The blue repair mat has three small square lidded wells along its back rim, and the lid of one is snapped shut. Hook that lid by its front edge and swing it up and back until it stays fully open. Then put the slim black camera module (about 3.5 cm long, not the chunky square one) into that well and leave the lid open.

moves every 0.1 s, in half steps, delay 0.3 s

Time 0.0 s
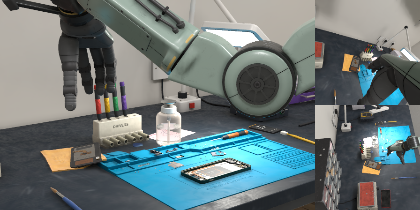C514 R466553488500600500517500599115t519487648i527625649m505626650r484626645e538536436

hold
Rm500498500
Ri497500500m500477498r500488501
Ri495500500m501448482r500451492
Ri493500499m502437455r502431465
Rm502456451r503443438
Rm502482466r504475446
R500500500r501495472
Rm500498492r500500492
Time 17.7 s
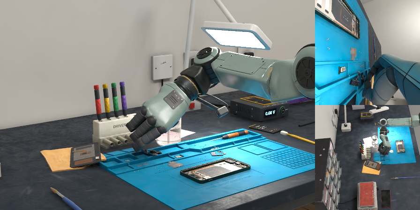C514 R489595537435573520467496406000t522546629i525565631m508553580r487550572e577541483

R500506500
R500504500
hold
hold
hold
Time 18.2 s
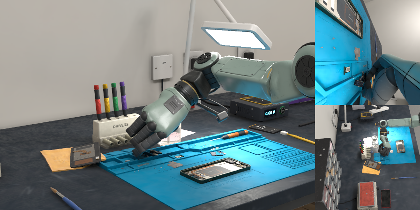C514 R489598537435573520467496406000t522546629i525565631m508552581r487550572e577541483

R500498500t500501499i500499499
Rt501500500i500499500
R500496500t500499500i500501500
R500494500
Rt500498500i500503500m500500501r500500501
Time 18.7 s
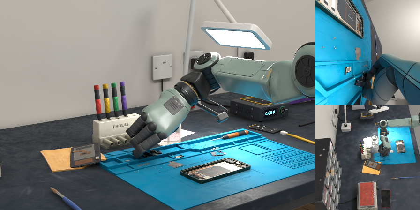C514 R489598537435573520466496406000t522546629i525565631m508552581r487550572e577541483

Rt500495500i499506500m500500503r500499504
Rt500495500i499506500r500498505
Rm500500503r500499505
Rt500501500i500500499m500500503
R502494498t500498500i500502500r500500502
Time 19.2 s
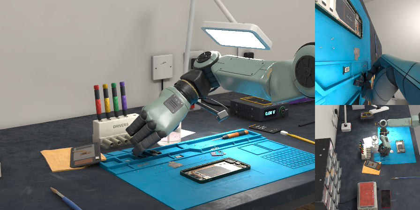C514 R489597537435573520466496406000t522544629i525568631m508552582r487550574e577541483

R502484498500502500500t500495500i499506500m500500503
R504476494498508498500t500491501i499509500
R507468486494516494500t500489501i499510499m500500503r500500501
R507464482493520490500t500489501i499510500
R509464478493524490500i499507500
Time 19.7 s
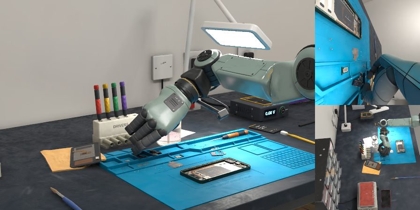C514 R489596537435573521466496406005t522539629i524574631m508552587r487549579e578542482

R511466477491528489500t500496499
R513470475491530487500t500499499
R513472475491530487500
R511476475491530487500
R511478477491528487500
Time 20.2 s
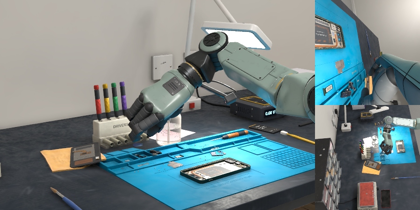C514 R492587532447580528447494416025t522525630i522587630m508552590r487549580e581553473

R511480479491526487500
R511482481491526489500
R509484484492522492500
R507488488494516494500
R502494492496510496500
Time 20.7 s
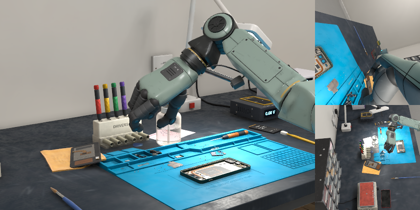C514 R496580525466588532425496434026t522525629i522588630m508552590r487549580e582560466

hold
hold
hold
hold
hold
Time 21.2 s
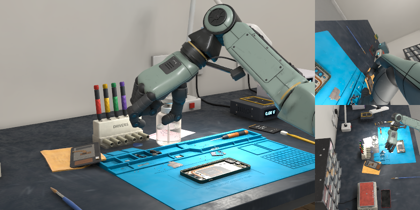C514 R498578522475591532417497445026t522525629i522588630m508552590r487549580e582561463

hold
hold
hold
hold
hold
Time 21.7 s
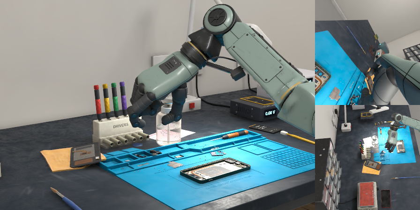C514 R498578523475591532417497445026t522525629i522588630m508552590r487549580e582561463

hold
hold
hold
hold
hold
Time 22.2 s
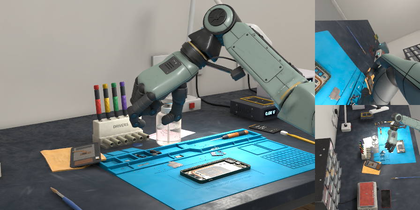C514 R498578523475591532417497445026t522525629i522588630m508552590r487549580e582561463

done
